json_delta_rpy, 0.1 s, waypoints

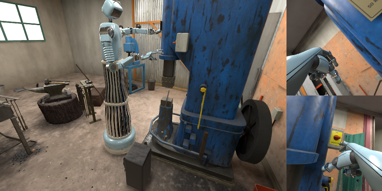R 498 -53 1272, 72 21 -66, 68 -43 60, 108, tips 41 68 128, 29 204 87, 6 199 112, -10 58 62, -22 57 57. L 630 377 1510, 61 -5 -79, -79 5 -62, 41, tips 16 -60 127, 26 -118 128, 7 -118 127, -10 -63 72, -21 -61 63. Camera 502 -1490 1481, -9 91 -40, 99 10 0

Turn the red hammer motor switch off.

{"right": {"position": {"x": 0.3, "y": 0.3, "z": 9.8}, "rotation": {"roll": 0.2, "pitch": 0.3, "yaw": 0.1}, "thumb": {"thumb_x": 0.0, "thumb_y": -1.0, "thumb_z": 0.0}, "index": {"index_x": 0.3, "index_y": -0.1, "index_z": 0.6}, "middle": {"middle_x": 0.0, "middle_y": 0.0, "middle_z": 0.1}, "ring": {"ring_x": -0.3, "ring_y": -0.3, "ring_z": -0.1}, "little": {"little_x": 0.0, "little_y": 0.2, "little_z": 0.3}}, "left": {"position": {"x": 0.3, "y": 0.4, "z": 10.6}, "rotation": {"roll": 0.3, "pitch": 0.1, "yaw": 0.1}, "thumb": {"thumb_x": 0.0, "thumb_y": 0.6, "thumb_z": -0.1}, "index": {"index_x": 0.0, "index_y": 0.2, "index_z": 0.0}, "middle": {"middle_x": 0.0, "middle_y": 0.1, "middle_z": 0.1}, "ring": {"ring_x": -0.4, "ring_y": 0.0, "ring_z": -1.1}, "little": {"little_x": 0.6, "little_y": -0.1, "little_z": 0.4}}}
